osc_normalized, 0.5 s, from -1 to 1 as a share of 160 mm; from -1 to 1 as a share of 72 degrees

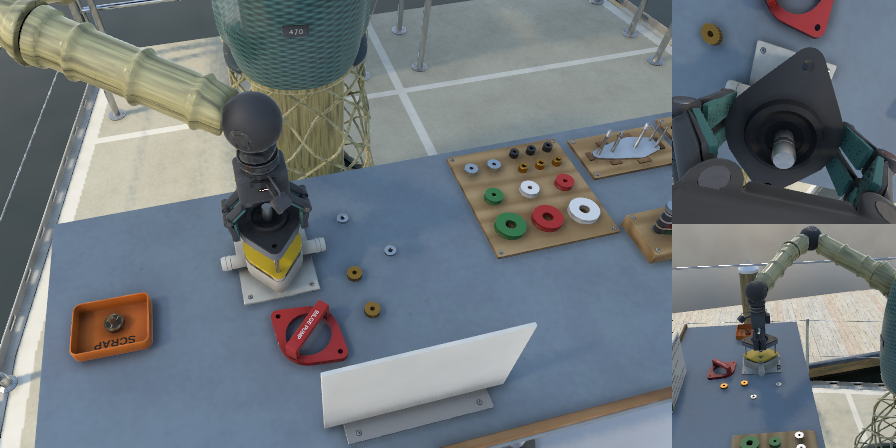R 692 -78 118, 0 0 -100, 14 -99 0, 106. Base. Camera 1305 -17 879, -62 6 -78, 10 100 0

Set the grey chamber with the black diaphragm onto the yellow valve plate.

[-0.002, 0.000, -0.082, 0.000, 0.000, 0.000, -0.72, 0.000, 0.000, 0.000]
